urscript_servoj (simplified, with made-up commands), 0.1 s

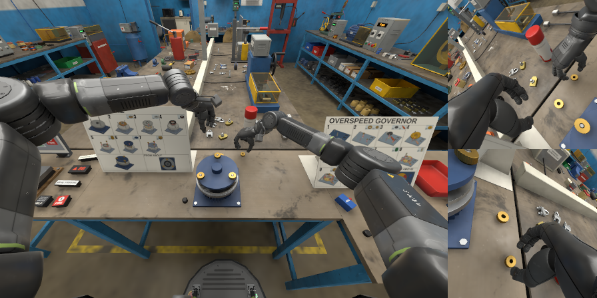R joints 72 27 -78 63 92 -53 -31, 600 -99 53, 0 0 -100, 51 86 0, 36, tips 15 21 124, 24 72 125, 6 72 125, -10 41 66, -21 39 60. L joints 105 30 -104 91 77 -56 46, 562 67 214, 0 0 -100, -93 37 0, 30, tips 15 -24 124, 24 -69 125, 6 -70 125, -10 -40 66, -22 -39 60. Torso joints 383. Base. Head 0 45. Camera 75 0 577, 70 0 -71, 0 -100 0
right: servoj([1.2637, 0.4646, -1.3665, 1.0959, 1.6048, -0.9225, -0.5342])
right: rq_move(160)
right: set_thumb([0.015, 0.021, 0.124])
right: set_index([0.024, 0.072, 0.125])
right: set_middle([0.006, 0.072, 0.125])
right: set_ring([-0.010, 0.041, 0.066])
right: set_little([-0.021, 0.039, 0.060])
left: servoj([1.8386, 0.5161, -1.8070, 1.5841, 1.3448, -0.9792, 0.8115])
left: rq_move(175)
left: set_thumb([0.015, -0.024, 0.124])
left: set_index([0.024, -0.069, 0.125])
left: set_middle([0.006, -0.070, 0.125])
left: set_ring([-0.010, -0.040, 0.066])
left: set_little([-0.022, -0.039, 0.060])
set_torso([0.383])
set_base([0.000, 0.000, 0.0000])
set_head([-0.0012, 0.7860])

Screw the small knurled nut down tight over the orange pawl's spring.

right: servoj([1.2455, 0.4579, -1.3642, 1.0788, 1.6026, -0.9090, -0.5520])
right: set_thumb([0.015, 0.022, 0.124])
left: servoj([1.8380, 0.5154, -1.8070, 1.5831, 1.3453, -0.9789, 0.8110])
left: set_thumb([0.014, -0.024, 0.124])
left: set_little([-0.021, -0.039, 0.059])
